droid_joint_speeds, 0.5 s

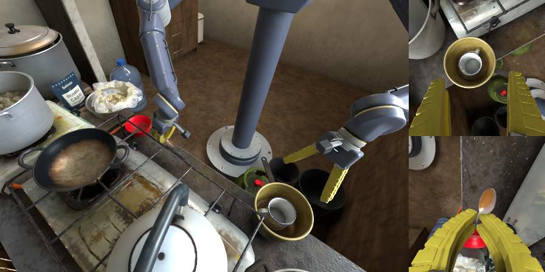R joints 66 10 -109 59 95 -88 -5, 628 -133 74, 0 -31 -95, 100 1 0, 0. L joints 19 57 -36 105 72 -69 28, 554 397 194, 43 -19 -88, -41 -91 0, 110. Camera 956 313 695, -54 -38 -75, -60 80 3

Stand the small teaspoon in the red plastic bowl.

[0.03, 0.00, -0.08, 0.05, -0.03, -0.13, 0.06, 1.00, 0.00, 0.00, 0.00, 0.00, 0.00, 0.00, 0.00, 0.00]
